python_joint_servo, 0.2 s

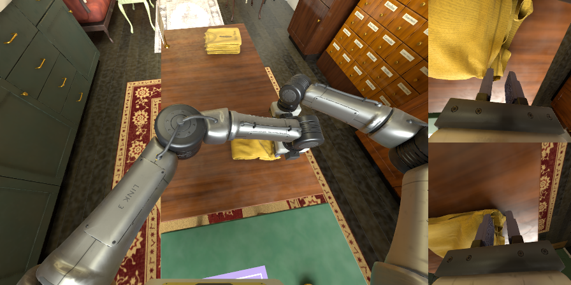R joints 89 43 -99 89 89 -86 -135, 565 -273 44, -7 -7 -99, 2 -100 7, 25. L joints 90 -21 -101 69 89 -76 91, 430 -258 48, 8 -6 -99, 2 -100 7, 25. Torso joints 214. Base. Head 0 64. Camera 222 0 557, 44 0 -90, 0 -100 0
right.servo_j([1.547, 0.759, -1.733, 1.561, 1.559, -1.493, -2.353])
right.gripper.move(0.025)
left.servo_j([1.563, -0.362, -1.769, 1.198, 1.552, -1.321, 1.591])
left.gripper.move(0.025)
torso.move(0.214)
base.move(0.000, 0.000, 0.000)
head.move(0.000, 1.118)

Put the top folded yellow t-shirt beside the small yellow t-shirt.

right.servo_j([1.582, 0.762, -1.734, 1.569, 1.583, -1.518, -2.354])
left.servo_j([1.591, -0.357, -1.742, 1.205, 1.567, -1.344, 1.589])
torso.move(0.217)
